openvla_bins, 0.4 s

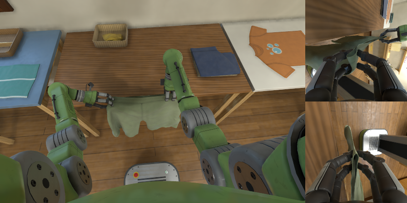R 94 -21 843, 1 68 73, 8 73 -68, 0, tips 19 -8 148, 18 7 148, -18 6 148, -18 -8 147. L -228 6 829, 82 21 53, 57 -35 -74, 0, tips 18 5 145, 18 -10 144, -18 -8 141, -18 7 140. Base. Head -5 62. Camera 814, 0 -47 -88

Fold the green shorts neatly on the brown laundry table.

128 127 130 128 128 128 0 128 128 128 128 128 128 128 128 128 128 128 128 128 127 130 128 128 128 0 128 128 128 128 128 128 128 128 128 128 128 128 187 126 128 128 128
